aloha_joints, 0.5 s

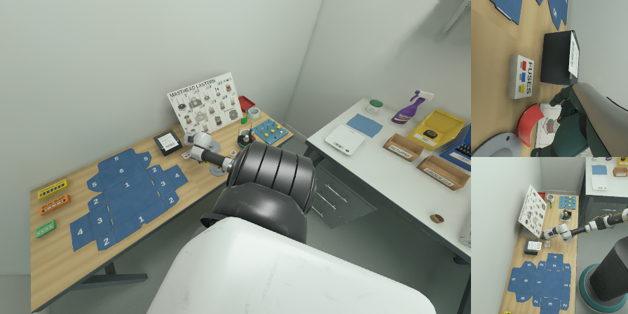R joints 4 31 70 3 -29 -21, 467 -566 849, 15 -65 -75, 97 26 -2, 51, tips 15 1 124, 15 92 126, 6 44 74, -10 40 66, -21 39 59. Torso joints 460. Base. Head -69 54. Camera 17 -74 1553, 22 -55 -81, -93 -37 0
[0.071, 0.542, 1.226, 0.052, -0.507, -0.367, 0.54, 0.015, 0.001, 0.124, 0.015, 0.092, 0.126, 0.006, 0.044, 0.074, -0.010, 0.040, 0.066, -0.021, 0.039, 0.059, 0.460, 0.000, 0.000, 0.000, -1.196, 0.940]

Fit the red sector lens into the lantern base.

[0.037, 0.572, 1.222, 0.194, -0.401, -0.484, 0.53, 0.015, 0.002, 0.124, 0.015, 0.092, 0.126, 0.006, 0.044, 0.075, -0.010, 0.041, 0.066, -0.021, 0.039, 0.059, 0.460, 0.000, 0.000, 0.000, -1.195, 0.940]
